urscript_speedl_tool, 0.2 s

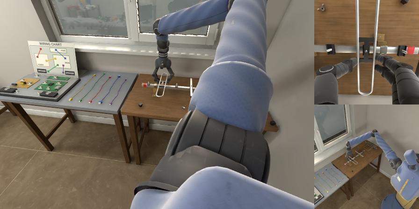R 41 551 923, 2 100 1, -98 2 20, 46, tips 0 -36 176, 15 31 178, -15 33 178. Base. Head -63 40. Camera 653, 0 65 76, 100 0 0

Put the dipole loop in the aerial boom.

speedl(in_tool([-0.001, -0.002, 0.007, 0.00, 0.00, 0.00]), a=5)
rq_move(203)
set_thumb([0.000, 0.000, 0.000])
set_index([0.000, 0.000, 0.000])
set_middle([0.000, 0.000, 0.000])
set_base([0.000, 0.000, 0.00])
set_head([0.00, 0.00])
